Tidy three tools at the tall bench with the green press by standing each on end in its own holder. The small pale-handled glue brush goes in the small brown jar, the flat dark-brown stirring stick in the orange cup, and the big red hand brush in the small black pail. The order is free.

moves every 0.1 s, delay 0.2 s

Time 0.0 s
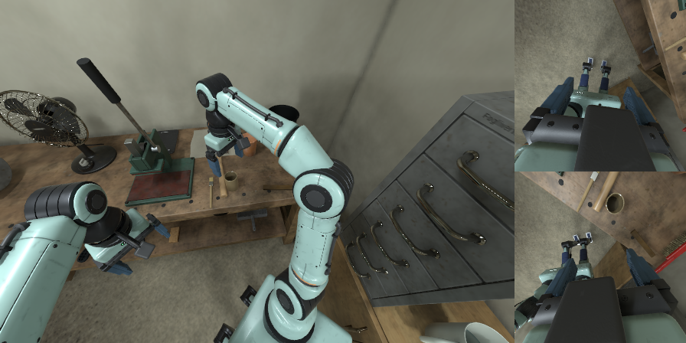C551 R480606344500600500559500581094e533568296 L434618282500600500559500581094e450569209

hold
R506500504
R515500510500501500468
R530501520501504501500
R545502528502509501500
R557504532503513502500
R563506532503516502500
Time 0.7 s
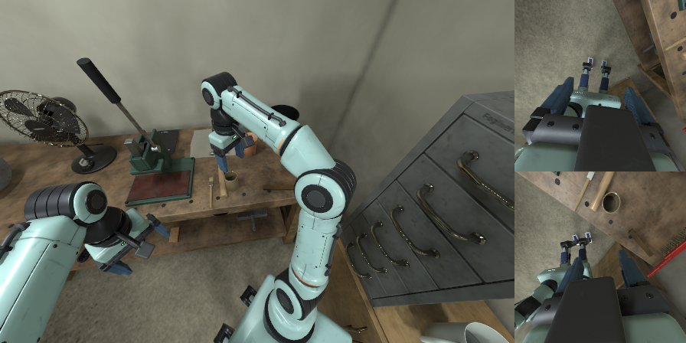C551 R485606348499600500561500579062e535568294 L434619282500600500559500581094e450569209

R565508529503517502500
R566510527503517502500
R567513524504518502500
R568516521504518502500
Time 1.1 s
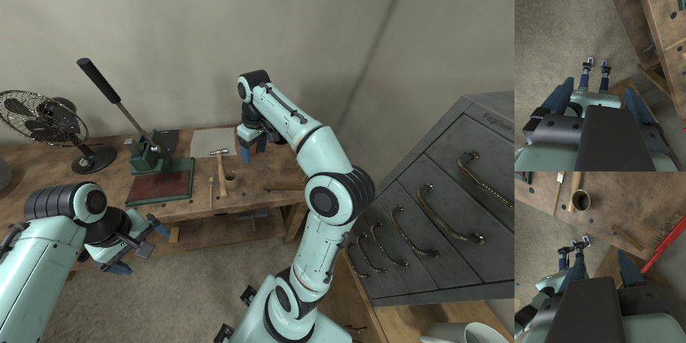C551 R506609358497600504574499568062e540566290 L434618282500600500559500581094e450569209

R568519517504518501500
R567522514504517501500
R566526511504518502500
R565530509504518502500
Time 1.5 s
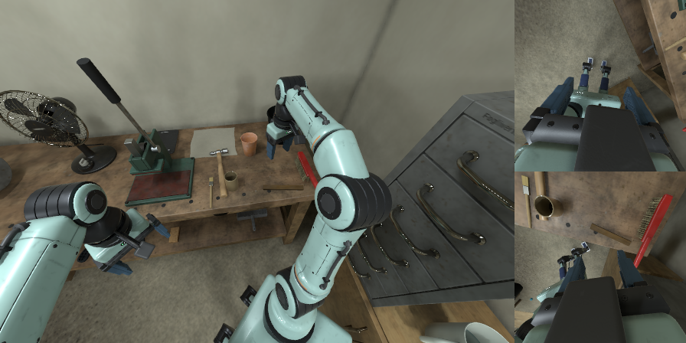C551 R528614365497600508586499551062e542566287 L434618282500600500559500581094e450569209

R562535505504518502500
R559539501504518502500
R555544496503517502500
R550549492503515501500
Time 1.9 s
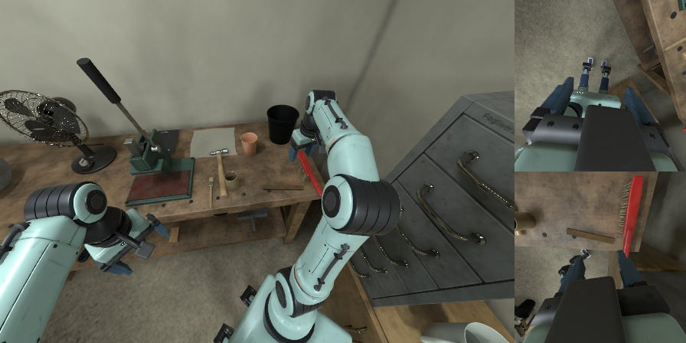C551 R549624368496599513594499533062e544566285 L434618282500600500559500581094e450569209

R541548489502510501500
R531542488501506500500
R519529491
R509516495
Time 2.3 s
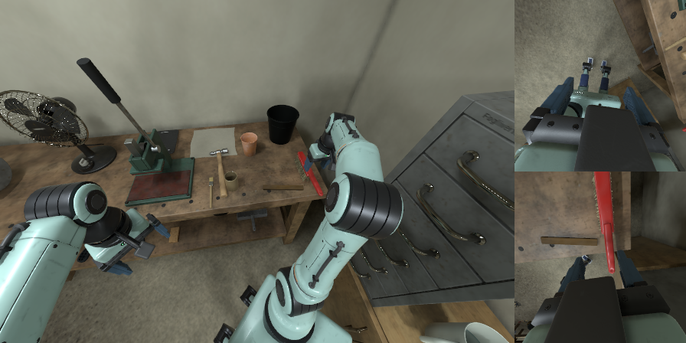C551 R564639365497599517598500518062e545566286 L434618282500600500559500581094e450569209

hold
hold
hold
R500502500
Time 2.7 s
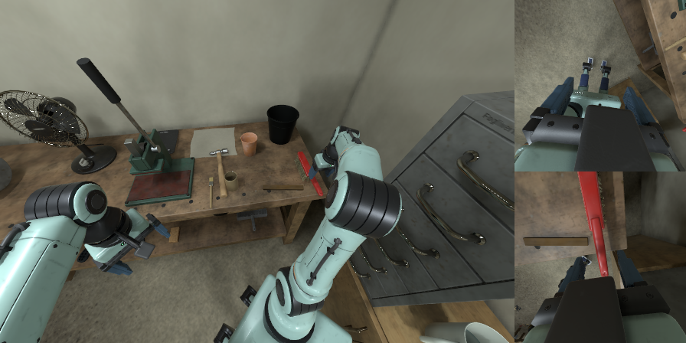C551 R568645363497599517599500517062e545566286 L434618282500600500559500581094e450569209

R499511501
R499522501501501500500
R498537503
R499546504
R499545504
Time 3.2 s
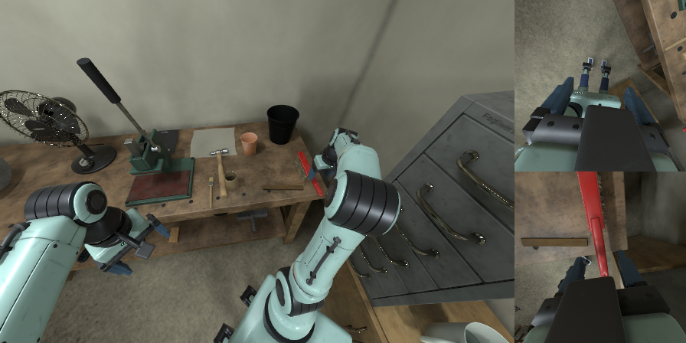C551 R568648364497599517599500517062e545566287 L434618282500600500559500581094e450569209

R500537503
R500526502
R500517501
R500509501
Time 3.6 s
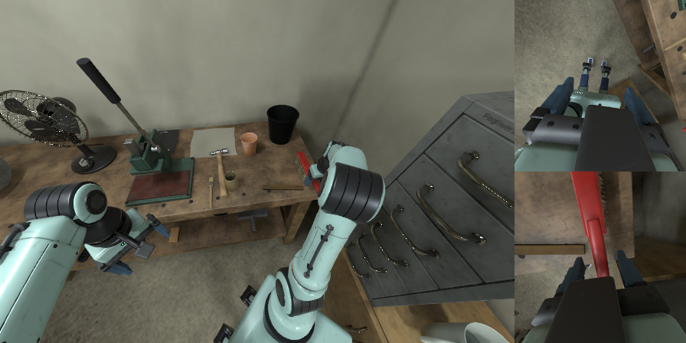C551 R567662365497598518599500516062e543568294 L434618282500600500559500581094e450569209

hold
R500501500
hold
hold
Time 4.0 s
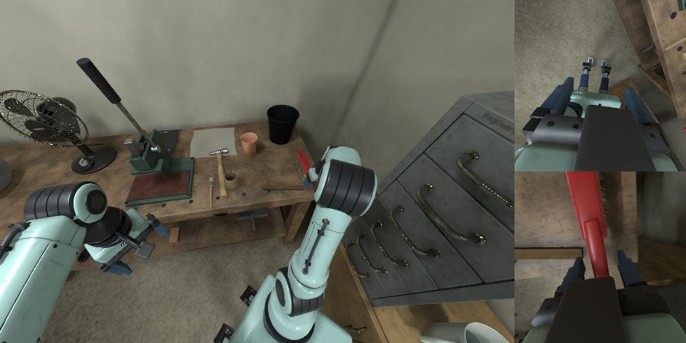C551 R567666365497598518599500516062e543569296 L434618282500600500559500581094e450569209

R500500500500500500460
R500500500500500500460
R500500500500500500460
R500500500500500500490
R500500500500500500490
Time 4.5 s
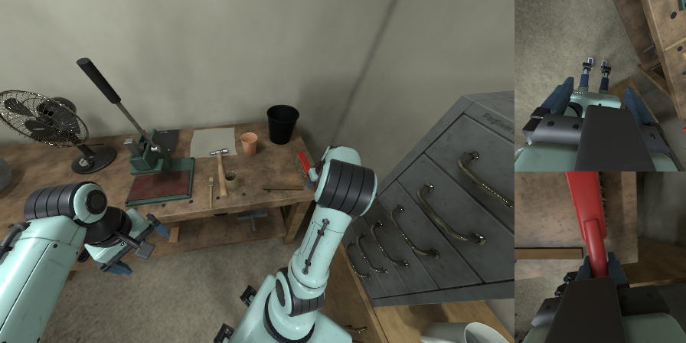C551 R567666365497598518599500516026e543569296 L434618282500600500559500581094e450569209

R500500500500500500490
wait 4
R500488500
R499475501
R499454504499499497500
R498440506499496494500
R497434509498493488500
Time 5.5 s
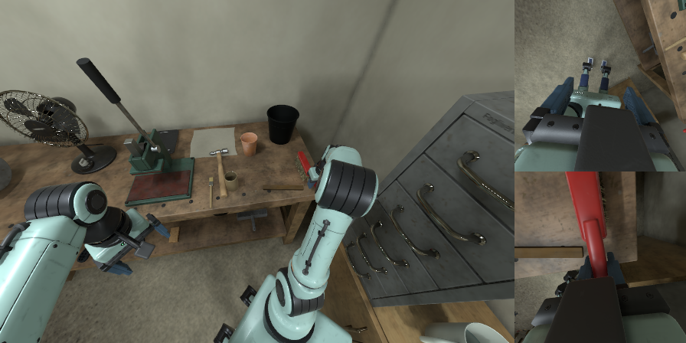C551 R567664365497599517599500516026e543569295 L434618282500600500559500581094e450569209

R497436511497491483500
R497444513497489480500
R498451514496488478500
R497456515496488478500
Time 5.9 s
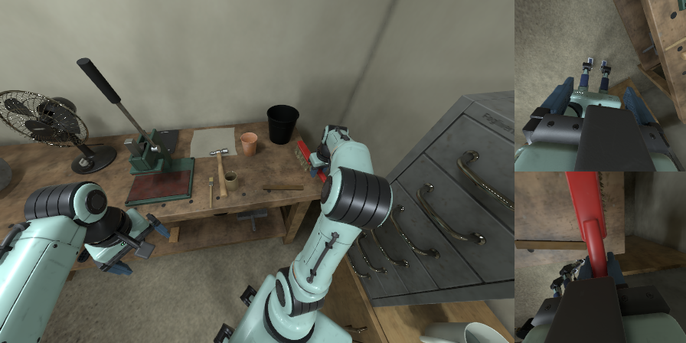C551 R566642368510599513596487523026e543567289 L434618282500600500559500581094e450569209

R496459516496488478500
R495460517496488478500
R494462518496487478500
R494463519496487478500
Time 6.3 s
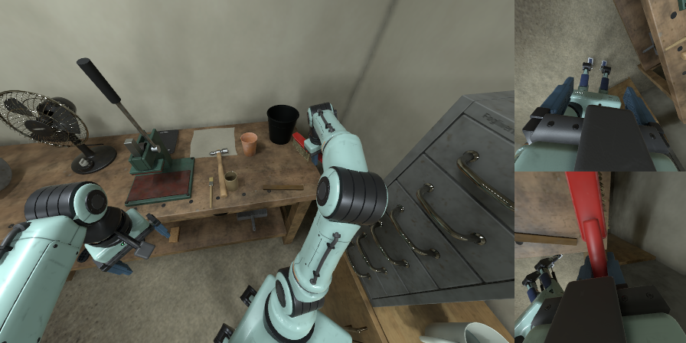C551 R565627373532594511586466537026e541567292 L434618282500600500559500581094e450569209

R493463521496488479500
R493464522496488479500
R492465523496488478500
R491467524496487478500
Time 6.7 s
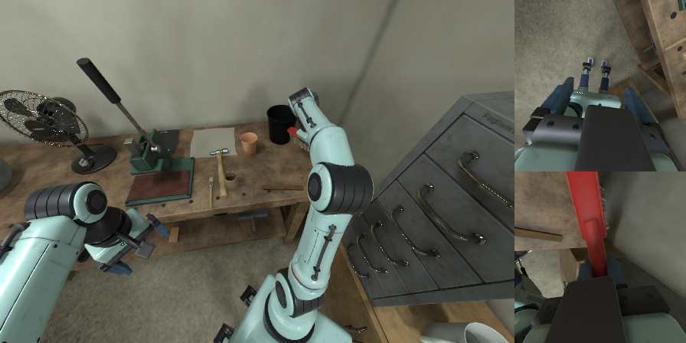C551 R564615379553584512570449551026e538570298 L434618282500600500559500581094e450569209

R490467524496488478500
R490468525496488478500
R489469526496488478500
R489471527496487478500
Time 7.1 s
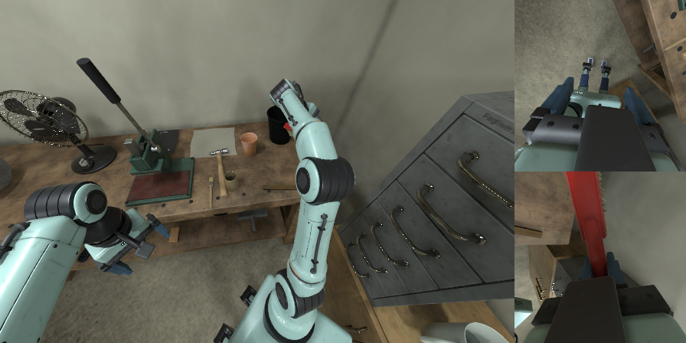C551 R561606386568572515550439561026e535572303 L434618282500600500559500581094e450569209

R488472527496487478500
R487473528496487478500
R487474528496488478500
R486475528496488478500
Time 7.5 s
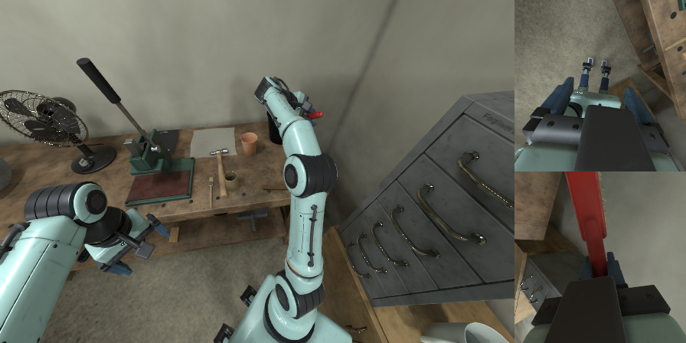C551 R558596394581554522525434570026e530576310 L434618282500600500559500581094e450569209

R486476529496488478500
R486478529495487478500
R486479529495487478500
R485480529495487478500
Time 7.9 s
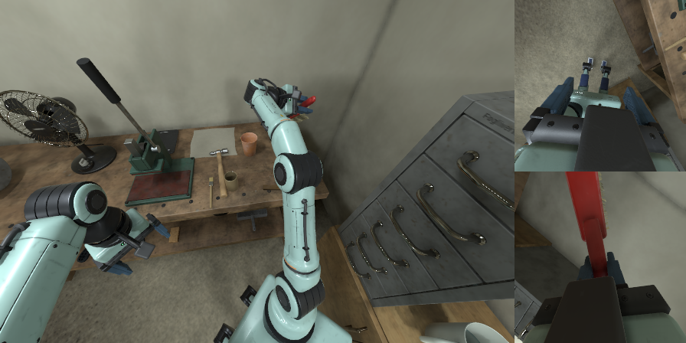C551 R553588403589534531499435576026e525580315 L434618282500600500559500581094e450569209

R485481528496488478500
R485482528496488478500
R484484528496487478500
R484486528495487478500
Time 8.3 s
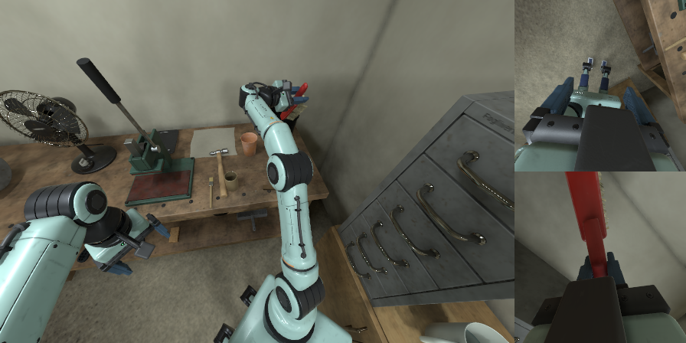C551 R549581413590514542472443577026e522583318 L434618282500600500559500581094e450569209

R484488527495487478500
R484489527495488478500
R483490527496488478500
R481492531496488478500
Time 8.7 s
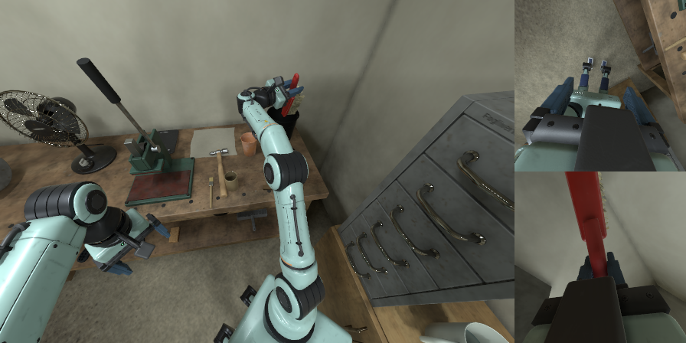C551 R544577422584495554449457575026e520585320 L434618282500600500559500581094e450569209

R478494535496488479500
R478497536496491485500e493523520
R480501533498494491500e490530524
R487502522
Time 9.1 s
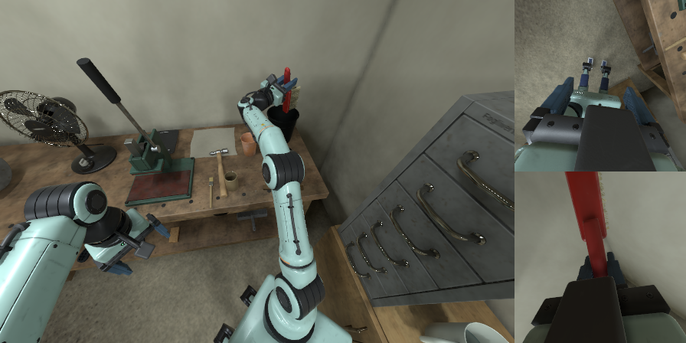C551 R537574434571477567429478568026e518589324 L434618282500600500559500581094e450569209

R494502512
hold
hold
hold
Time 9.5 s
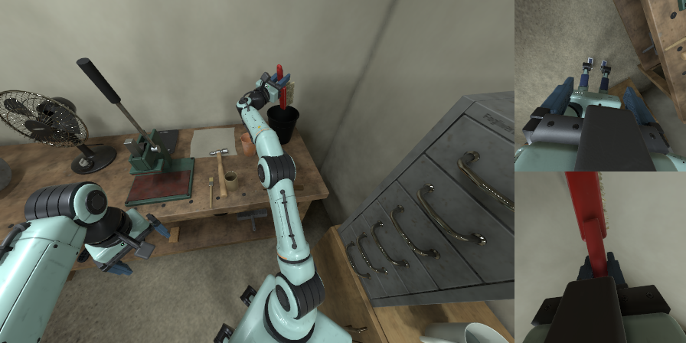C551 R533575441567475570426483565026e516596328 L434619282500600500559500581094e450569209

hold
R500509502499500499500
R500520505497500499500
R500534509494500499500
R501544513493501500500
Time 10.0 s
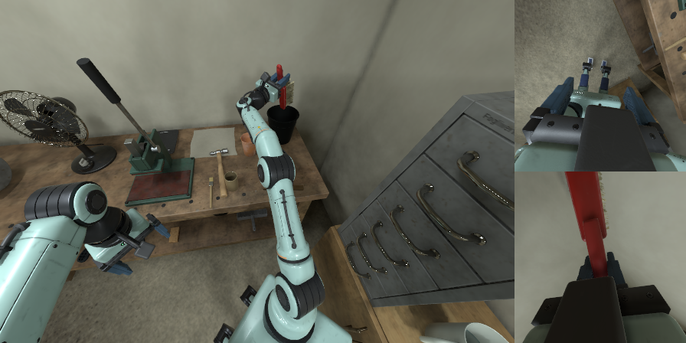C551 R533575441567475570426483565026e516596329 L434619282500600500559500581094e450569209

R501552515491501500500
R501558516491500501500
R501561517490500500500
R500562517490500501500
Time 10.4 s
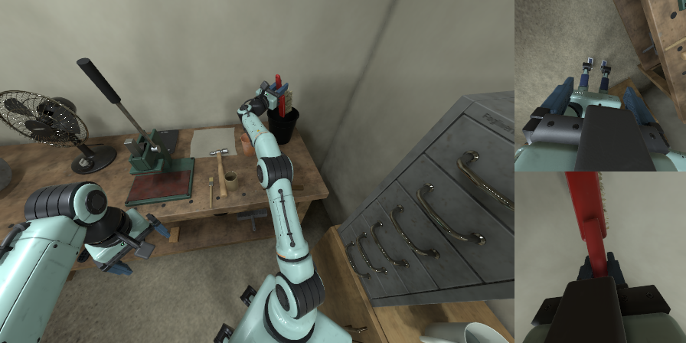C551 R533590445568481571426489567026e515601332 L434619282500600500559500581094e450569209

R501558516491500500500
R500550514492500500500
R500540511494500500500
R500531508495500500500
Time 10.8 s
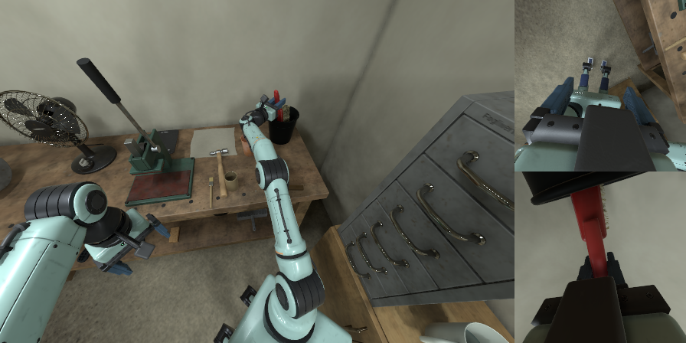C551 R533608450568489573426495568026e514608335 L434619282500600500559500581094e450569209

R500521505
R500513503498500500500
hold
R500502501
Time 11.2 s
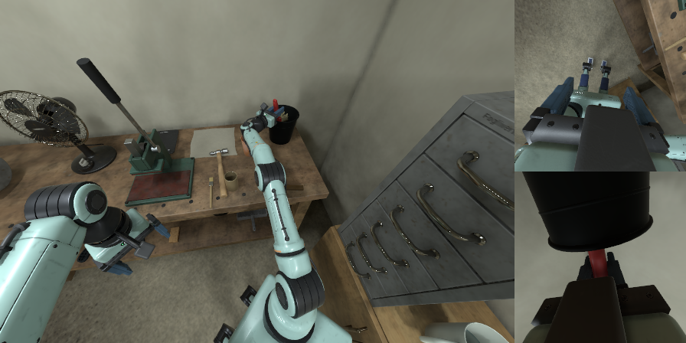C551 R533620453567494574426500568026e513615338 L434619282500600500559500581094e450569209

hold
R500500500
hold
hold
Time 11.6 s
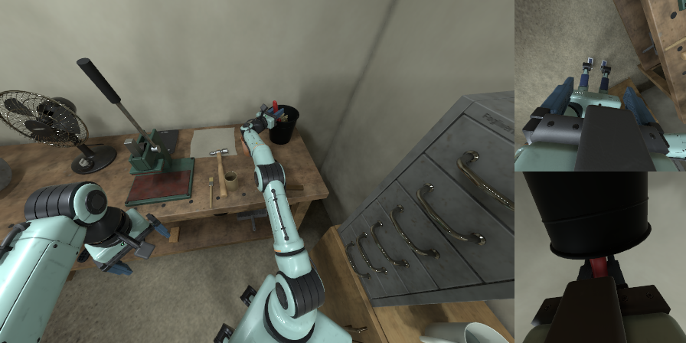C551 R533621454568495573426500568026e513616339 L434619282500600500559500581094e450569209

hold
R500500500500500500536
hold
hold
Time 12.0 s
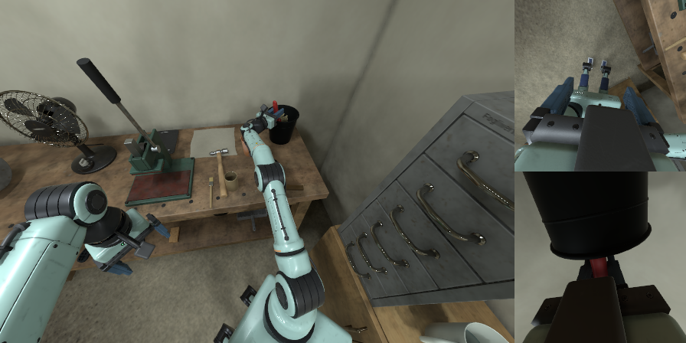C551 R533621454568494573426500568026e513616339 L434619282500600500559500581094e450569209

hold
R497499497
R491496490
R483492481
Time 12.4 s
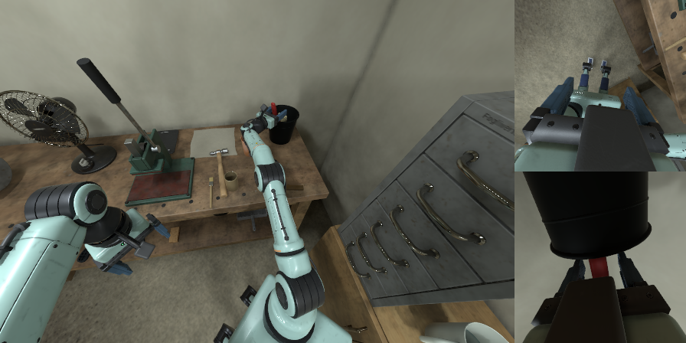C551 R533621454568494573426500568062e513616339 L434619282500600500559500581094e450569209

R475489472e497466484
R472488469
R473488470
R479490477
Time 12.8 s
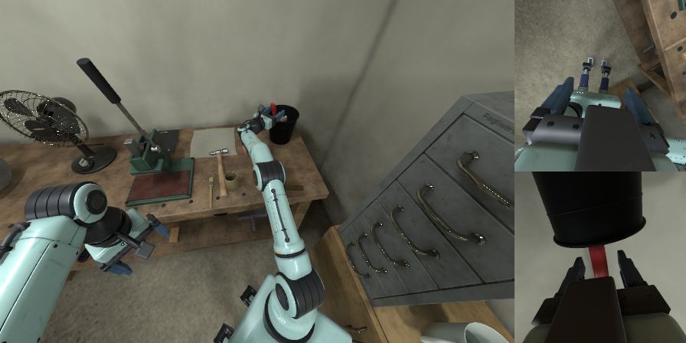C551 R529619449567494574426500568062e512609336 L434619282500600500559500581094e450569209

hold
hold
R499500499
hold
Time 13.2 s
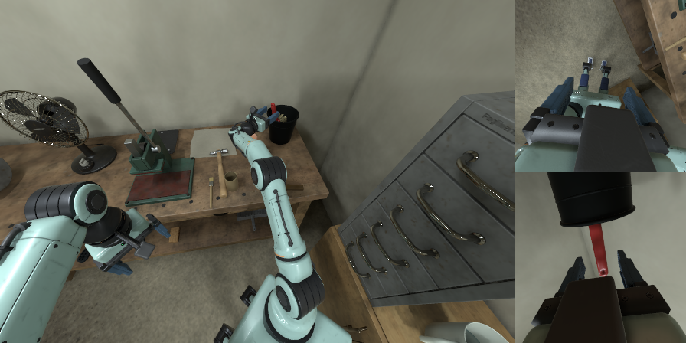C551 R521616441567494574426500568062e511601331 L434619282500600500559500581094e450569210

hold
hold
R500501489499501502500
R500502476498503505492
R500504463496507510500
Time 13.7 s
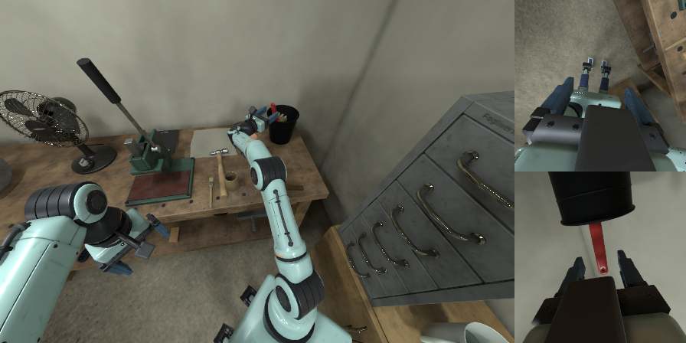C551 R521616440568494573426500568062e511601331 L434619282500600500559500581094e450569209

R501505456494511515500
R501508455492513518500
R501510454491515519500
R501512454491515520500
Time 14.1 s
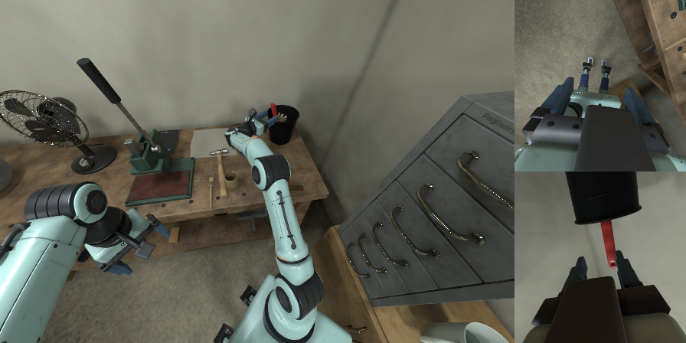C551 R521617429573505568432495573054e513592325 L434619282500600500559500581094e450569210

R500513453491515520500
R500515452491515520500
R499517452491515520500
R499519452491515520500
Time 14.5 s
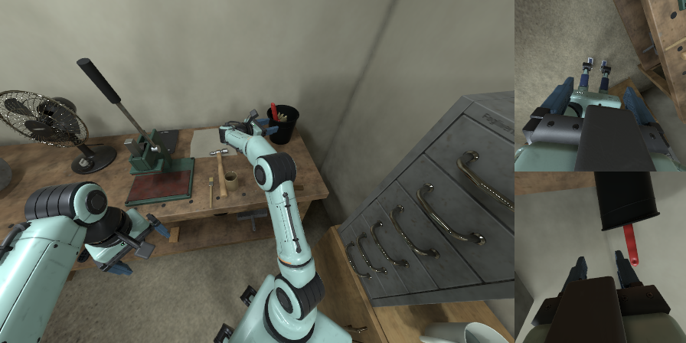C551 R521621414579528554446489584054e515587321 L434619282500600500559500581094e450569209

R498520452491515521500
R498522453491515521500
R498524453491515521500
R497527455491515520500
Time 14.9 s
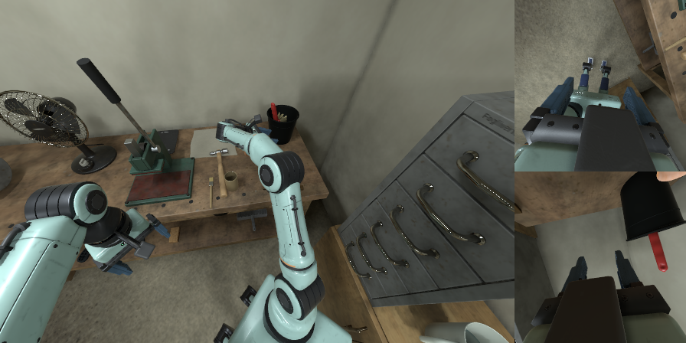C551 R521627399578550538463487592054e519582317 L434619282500600500559500581094e450569209

R496529456490515520500
R496531459490515520500
R496533461491515520500
R496540462491515520500
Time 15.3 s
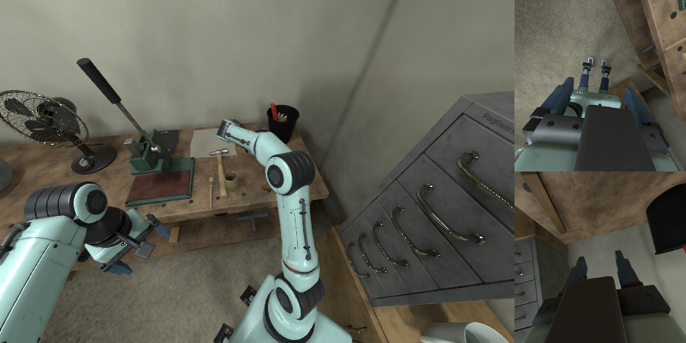C551 R520636384569570520481491598054e523578313 L434619282500600500559500581094e450569209

R496545463492514518500
R497545468494510513500
R498538476
R498525486499502503500
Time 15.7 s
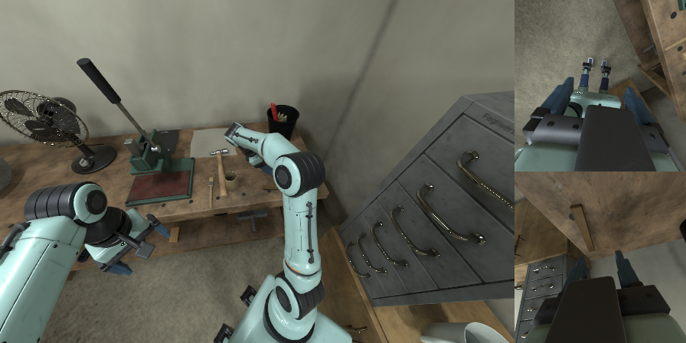C551 R519647373556583504497497600054e526577311 L434619282500600500559500581094e450569209

hold
hold
R500501500
hold
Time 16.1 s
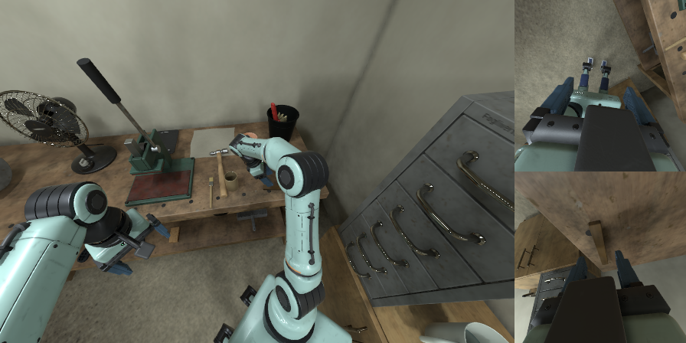C551 R518657367550586500502499600054e527576311 L434619282500600500559500581094e450569209

hold
R503513501499500500500
R506526502
R509536501
R510536501
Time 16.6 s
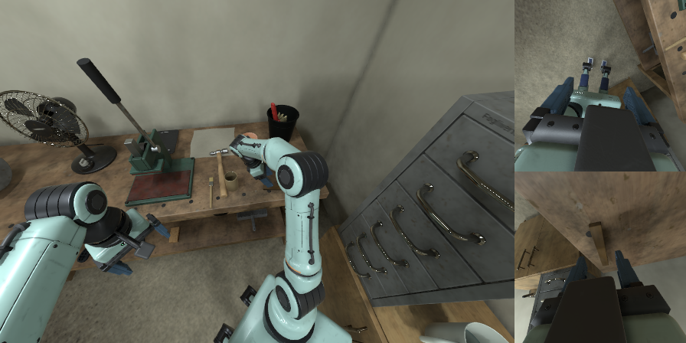C551 R518660367550586499502500600054e527577312 L434619282500600500559500581094e450569210

R508529500
R506520500
R503511500500500501500
hold
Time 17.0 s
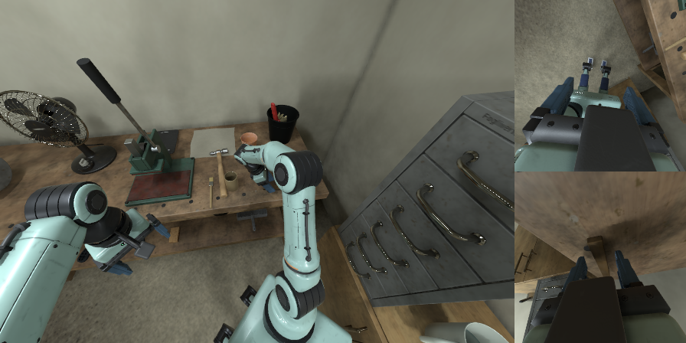C551 R521670367550586499502500600054e526579314 L434619282500600500559500581094e450569209

hold
hold
hold
R500500500500500500460
R500500500500500500460
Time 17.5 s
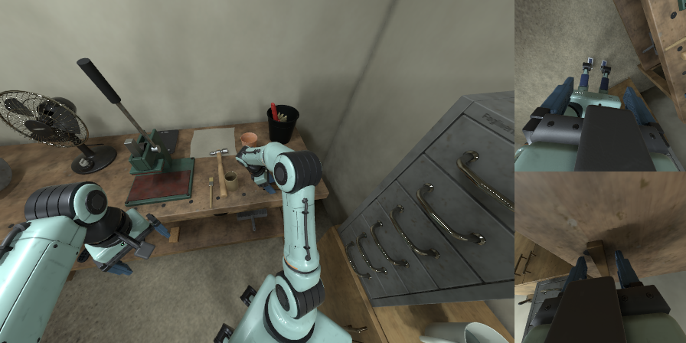C551 R522672367550587499502500600054e526580315 L434619282500600500559500581094e450569209

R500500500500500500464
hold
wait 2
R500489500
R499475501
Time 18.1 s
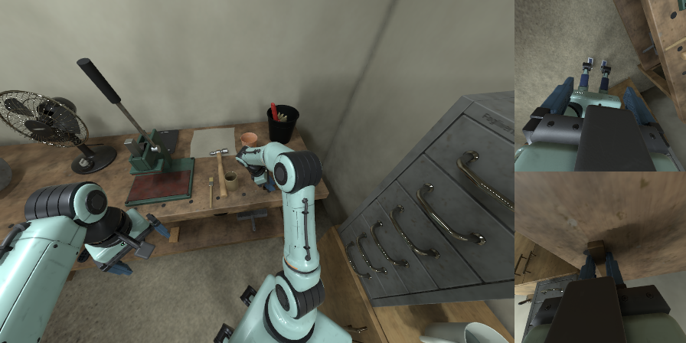C551 R522672367550587499502500600023e526580315 L434619282500600500559500581094e450569209

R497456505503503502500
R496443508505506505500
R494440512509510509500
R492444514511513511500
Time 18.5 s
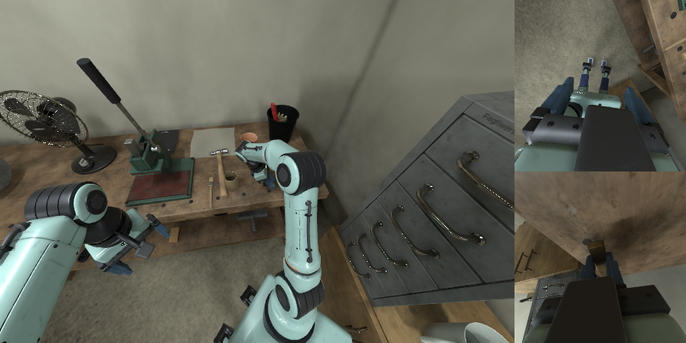C551 R521663368549587499503499600023e527578313 L434619282500600500559500581094e450569209

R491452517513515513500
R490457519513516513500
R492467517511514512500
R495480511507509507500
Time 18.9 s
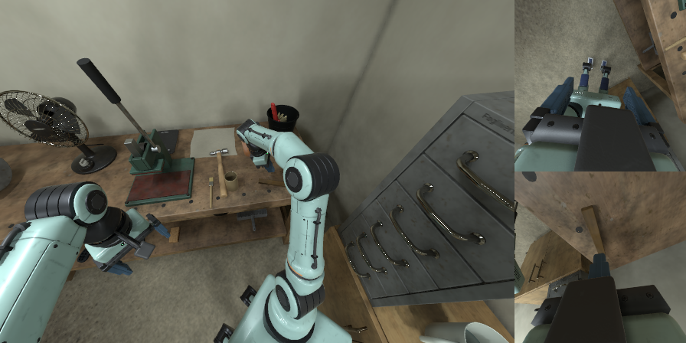C551 R518644374536593505521487597000e531573306 L434619282500600500559500581094e450569209

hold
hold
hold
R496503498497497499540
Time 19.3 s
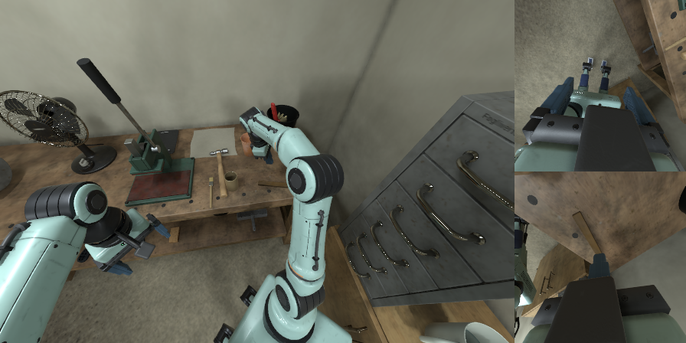C551 R517638376531595508529482594000e532573305 L434619282500600500559500581094e450569209

R492507496493494499540
R486513494488489498540
R484520493486487497514
R488534493487488497500
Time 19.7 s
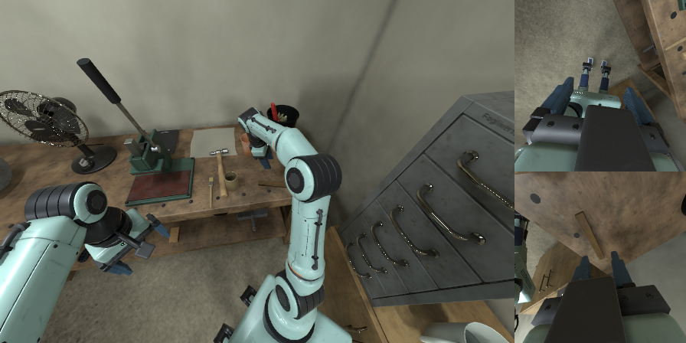C551 R516640376531595506526486596052e531573306 L434619282500600500559500581094e450569209

R495547494491491498500
R503559496494495499500
R508562497
R509555498
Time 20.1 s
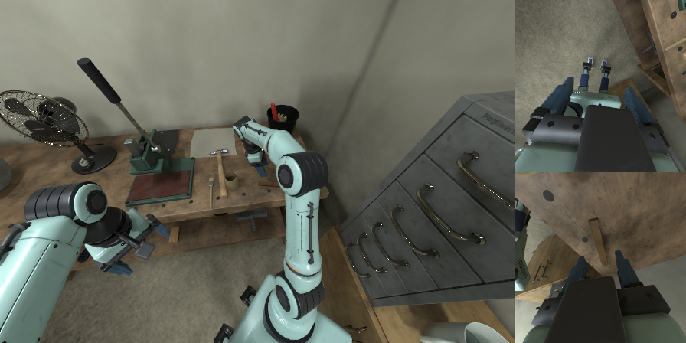C551 R512651374534594497513499599054e527577311 L434619282500600500559500581094e450569209

R508544499
R505530499
R504521500
R502511500
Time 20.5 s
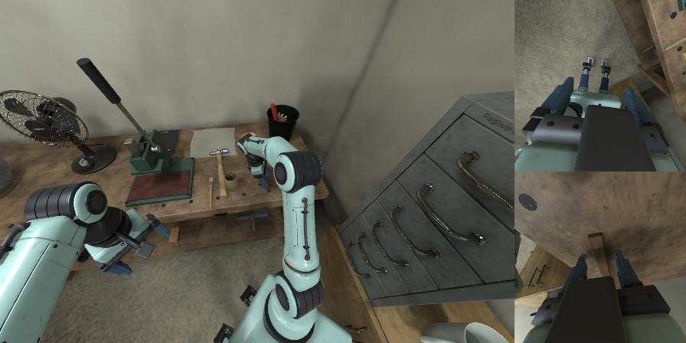C551 R515669373534594496512500599054e526581316 L434619282500600500559500581094e450569209

hold
hold
hold
R500500500500500500460
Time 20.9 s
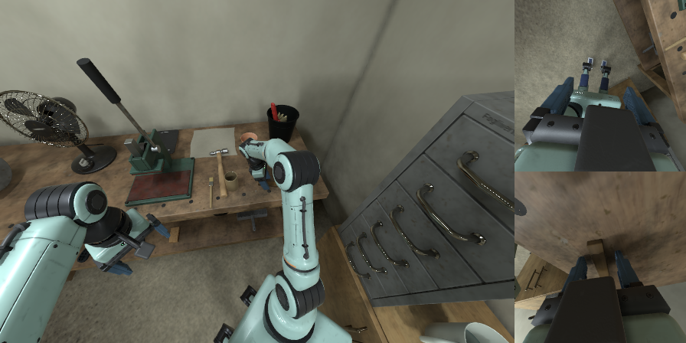C551 R515672373534594496512500599054e526581317 L434619282500600500559500581094e450569209

R500500500500500500460
R500500500500500500460
R500500500500500500477
hold
hold
